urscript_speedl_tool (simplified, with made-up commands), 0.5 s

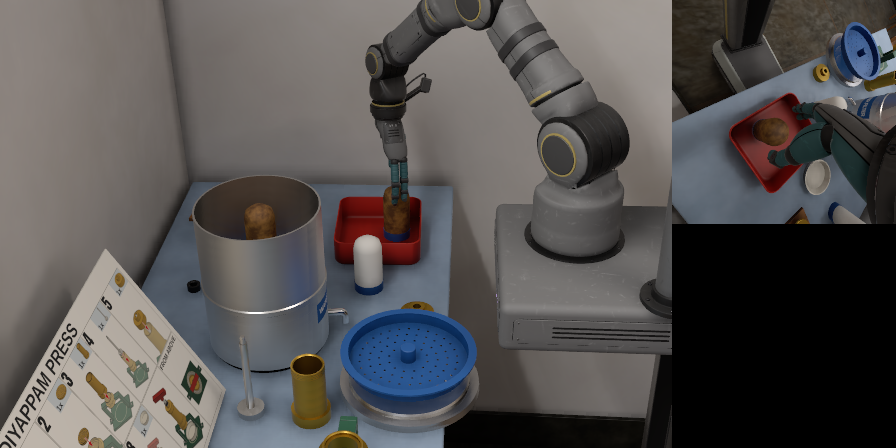R 64 902 1644, -9 88 46, 10 47 -88, 74, tips 12 27 105, 21 112 91, 3 114 97. Base. Camera 1780, -3 53 85, 100 5 0

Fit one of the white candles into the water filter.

speedl(in_tool([-0.094, 0.113, -0.115, 0.09, -0.13, -0.30]), a=5)
rq_move(24)
set_thumb([0.000, 0.002, 0.000])
set_index([0.000, 0.000, 0.000])
set_middle([0.000, 0.000, 0.000])
set_base([0.000, 0.000, 0.000])
